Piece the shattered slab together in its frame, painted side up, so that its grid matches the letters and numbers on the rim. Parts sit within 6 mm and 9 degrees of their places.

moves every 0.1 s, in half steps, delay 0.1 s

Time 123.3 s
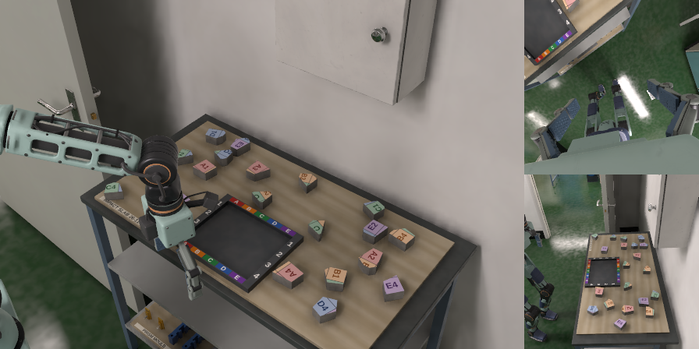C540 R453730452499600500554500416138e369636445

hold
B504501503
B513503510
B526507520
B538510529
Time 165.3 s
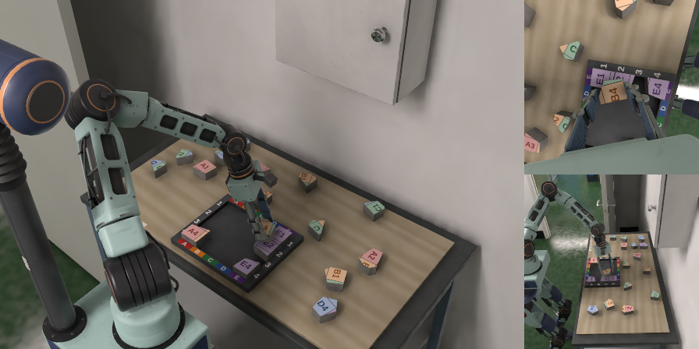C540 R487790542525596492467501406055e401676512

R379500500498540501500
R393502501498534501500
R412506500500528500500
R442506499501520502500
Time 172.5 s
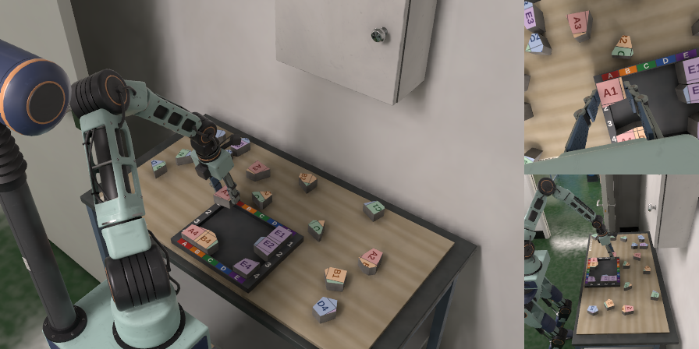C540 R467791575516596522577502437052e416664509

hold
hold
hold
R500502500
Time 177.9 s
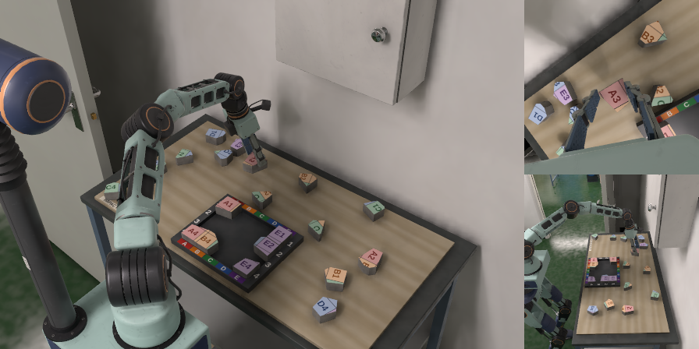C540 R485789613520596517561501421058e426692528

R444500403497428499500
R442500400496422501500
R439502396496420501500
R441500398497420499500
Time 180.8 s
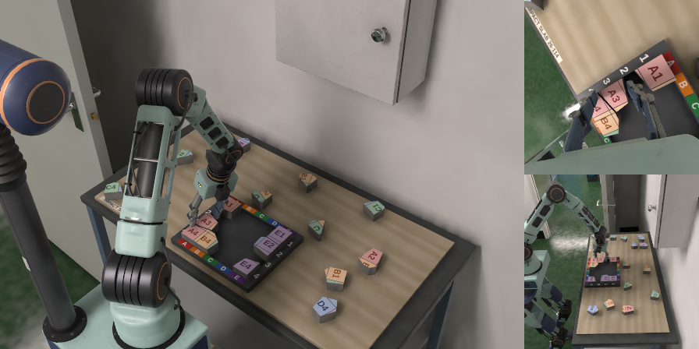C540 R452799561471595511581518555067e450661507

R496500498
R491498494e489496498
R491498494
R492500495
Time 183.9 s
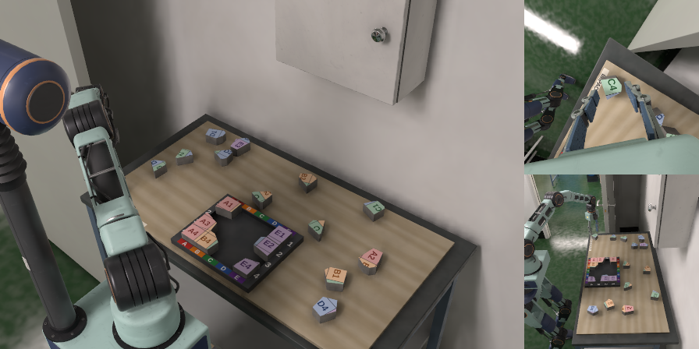C540 R379794599500600500490500599059e402690521

R501498502500500500500
hold
hold
R503512501
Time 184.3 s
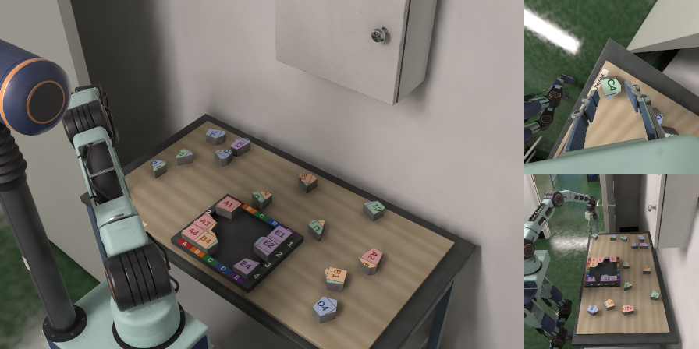C540 R380794599500600500489500599059e402690521

R504524499
R503532501e493518504
R501532502
R498524501
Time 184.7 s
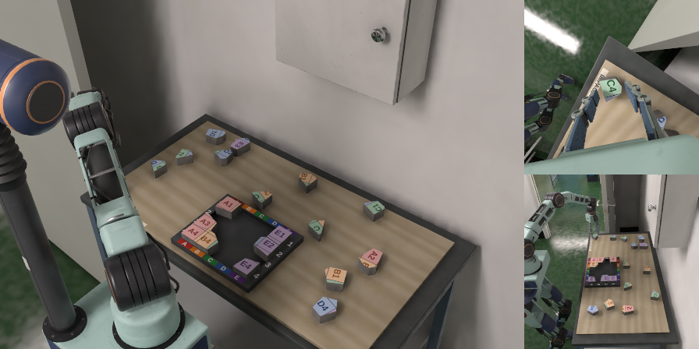C540 R380799599500600500489500599059e402693522

R502516499500500500479
R502508499
R500504500
hold
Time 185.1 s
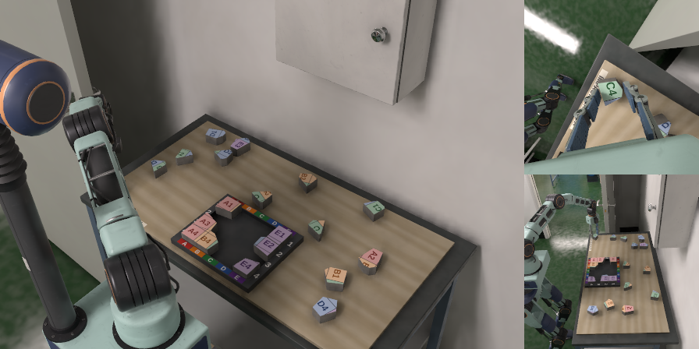C540 R380802599500600500489500599045e402695522

R500502500
hold
R500502500500500500493
R500502500500500500504
hold
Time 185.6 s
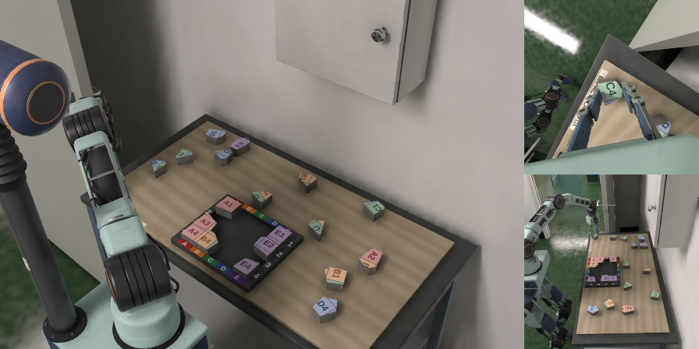C540 R380802599500600500489500599044e402695522

hold
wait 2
R500492500
R500478500
R502452499
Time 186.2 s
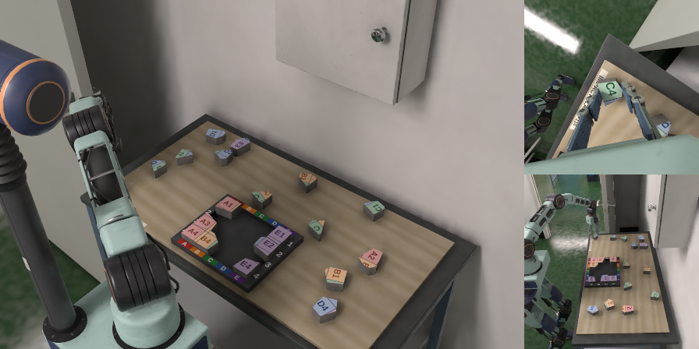C540 R380800599500600500489500599044e402693522

R508436495500502500500
R531448478500508500500
R557472456500516500500
R583488436500522500500e524420460
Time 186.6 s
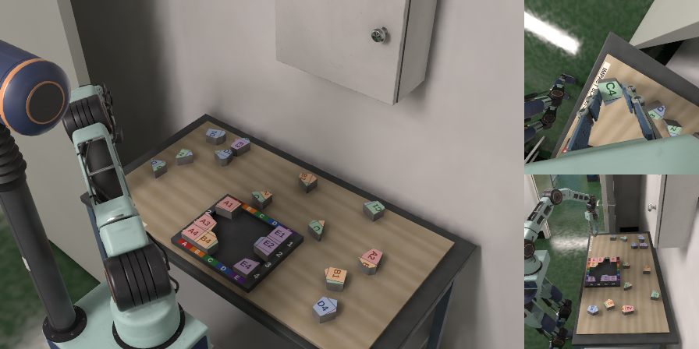C540 R387790594500600501496499600044e405681517

R597494425498526501500e528424458
R602498419497528499500
R602500419499528498500
R602500419499528498500
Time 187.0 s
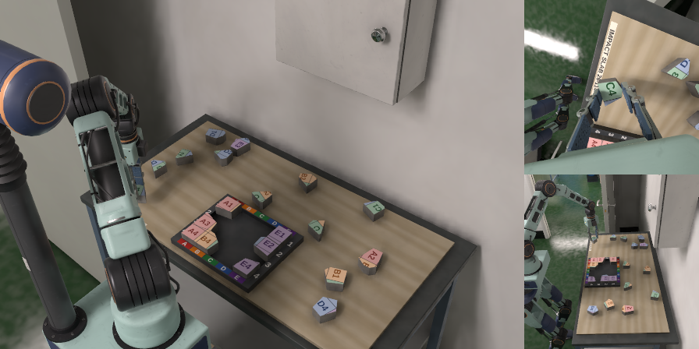C540 R409790577499600501516499599044e413664508

R602500419497526499500
R604500418497526499500
R602500419497528499500e537464469
R602500419497528499500e535468470
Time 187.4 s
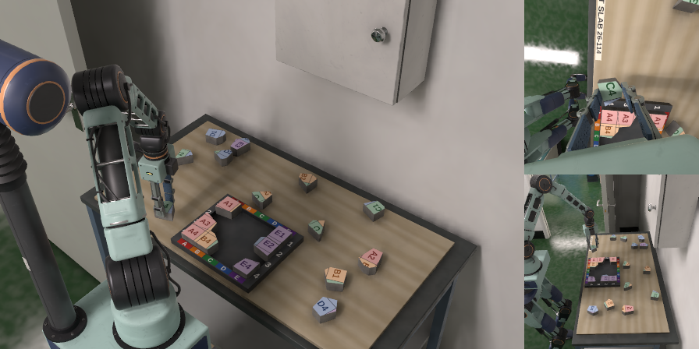C540 R431790559499600501536499593044e422655500

R602500422499528498500e539472472
R603500421499528498500e542476473
R600498423497526499500e543480474
R590502429497524499500e539486479
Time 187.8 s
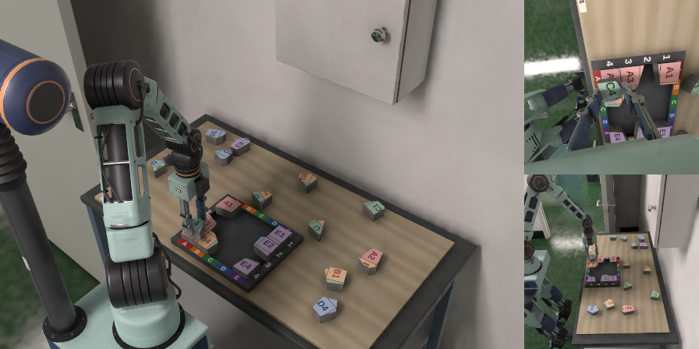C540 R453790542500600501555499584044e432649494

R576504441499520498500e533490485
R547504462499512498500e520496494
R526504481499508498500
hold
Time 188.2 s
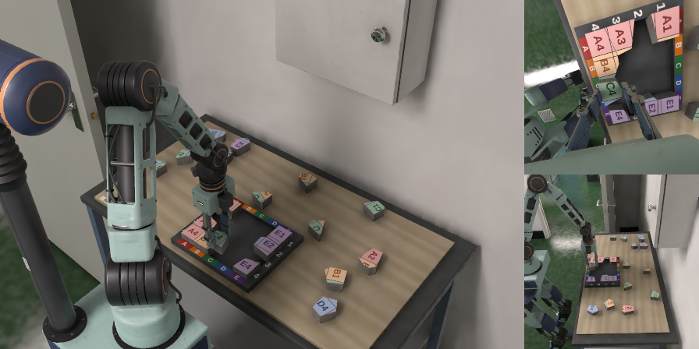C540 R465790533500600501564499577044e438648492

R502500499500500500500
hold
hold
R497504499
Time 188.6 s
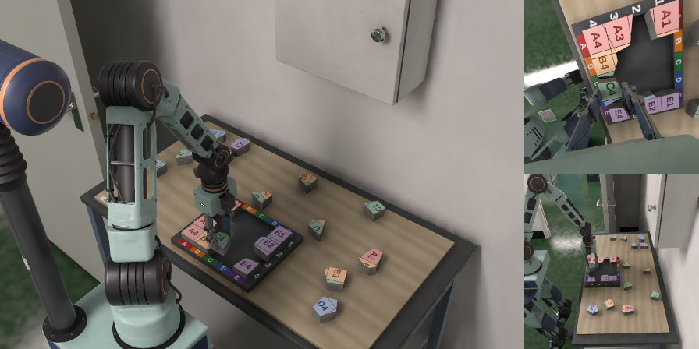C540 R465791533500600501564499577044e438648492

R497508499498498501500
R499514498
R500520500
R500526500
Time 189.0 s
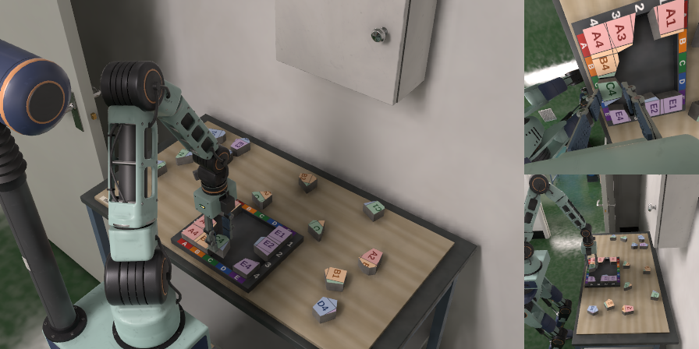C540 R465794533500600500563500577044e439649494

R497528499
R497526499
R494522499
R496514501
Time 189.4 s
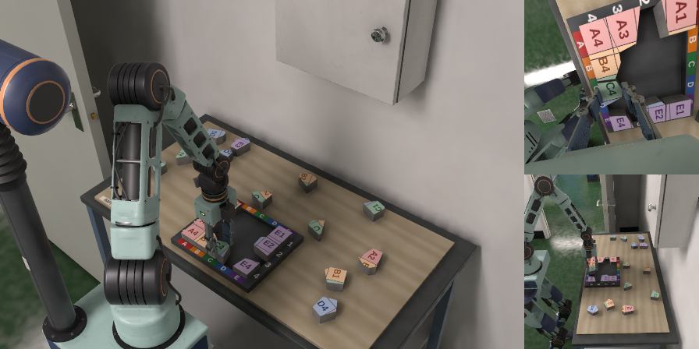C540 R464800533500600500563500577044e440652498

R499508498500500500510
R499502498500500500506
hold
hold
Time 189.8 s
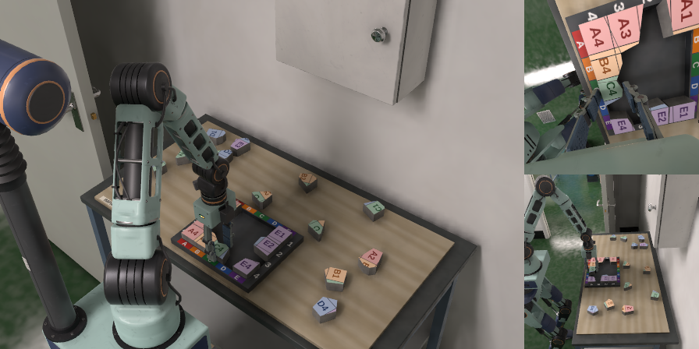C540 R464801532500600500563500577050e441653499

hold
hold
R501480502
R507462503500504500500
R526466507500514500500
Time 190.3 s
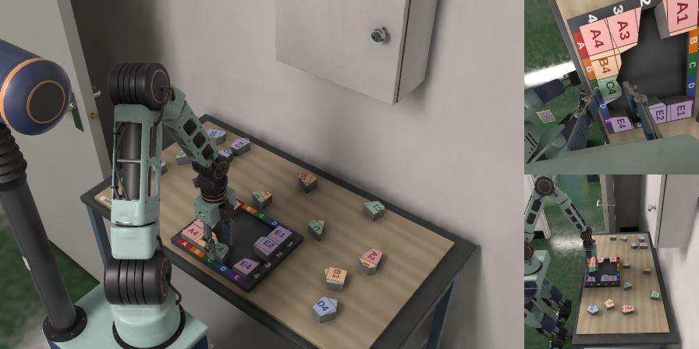C540 R465796533500600500564500577050e440651496

R550478515500526500506
R580490527500540500500e517518522
R598498534500550500500e525530539
R608502537500554500500e533538543
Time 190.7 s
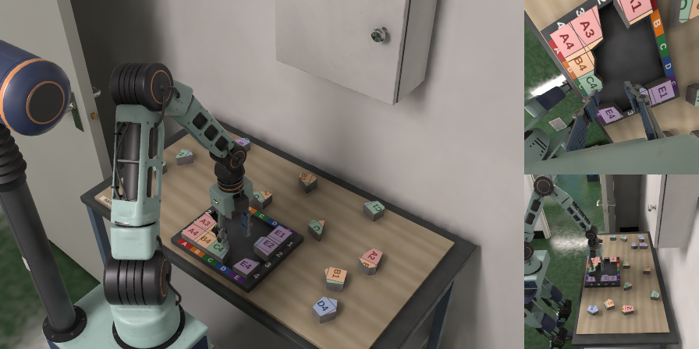C540 R480793538500600500583500556056e443654500

R611502538500556500500e537542543
R609500536500556500500e537546543
R609500536502556499500
R609500536502556499500
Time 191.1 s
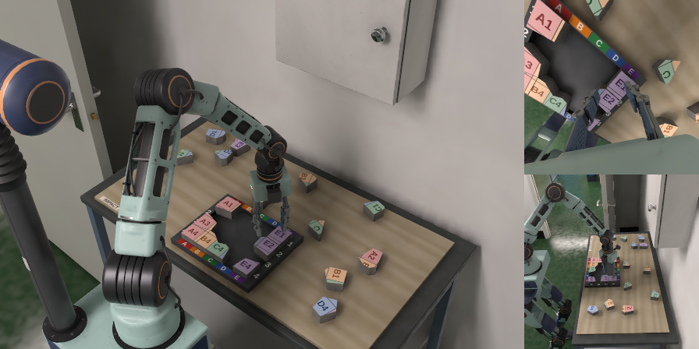C540 R504794546499600500599501516056e452664509

R607500535502554499500
R596502533502548499500
R581502529502540499500
R551500517501526497500
